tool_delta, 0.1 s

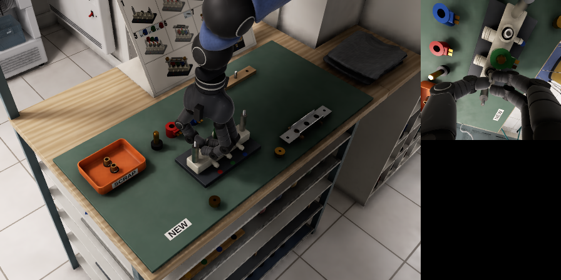R 14 710 658, -2 100 -2, 87 1 -49, 0, tips 0 -12 159, 15 11 161, -15 8 159. Base. Camera 785, 3 72 69, 100 -4 0

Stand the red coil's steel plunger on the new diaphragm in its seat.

R500500500500500500505t500497500i500503500m500503500 B500500500
